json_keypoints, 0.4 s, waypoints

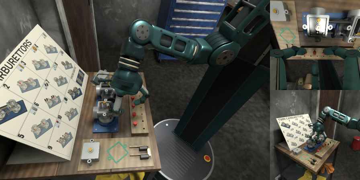R 431 -195 108, -3 1 -100, -93 -38 2, 54, tips 0 -35 141, 31 18 140, -30 17 140. Base. Camera 657 40 520, -52 -46 -72, -72 69 8
{"arm": {"points": [434.8, -196.1, 228.1, 465.2, -181.0, 107.3, 397.0, -208.7, 109.1], "thumb": [0.0, -35.4, 140.7], "index": [30.5, 17.6, 140.4], "middle": [-30.1, 17.4, 140.2]}, "base": [0.0, 0.0, 0.000]}

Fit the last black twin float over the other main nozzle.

{"arm": {"points": [460.1, -41.9, 172.8, 494.1, -27.3, 52.8, 425.8, -55.7, 52.8], "thumb": [0.0, -35.0, 140.0], "index": [30.6, 18.1, 140.5], "middle": [-29.5, 17.3, 140.1]}}
